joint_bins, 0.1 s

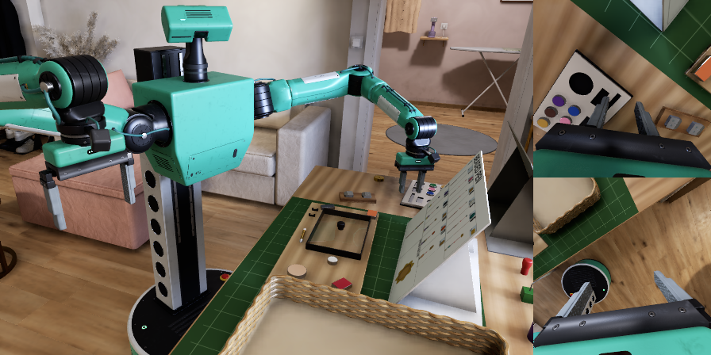R joints 1 112 13 102 115 -98 17, 445 -531 305, 0 0 -100, 0 -100 0, 110. L joints 108 61 -118 94 98 -77 -15, 597 427 61, 0 0 -100, -71 -71 0, 45. Torso joints 538. Base. Camera 1054 -788 624, -61 68 -40, 74 67 1

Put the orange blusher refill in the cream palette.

128 128 128 128 128 128 128 255 127 125 129 136 128 129 128 105 129 128 128 128
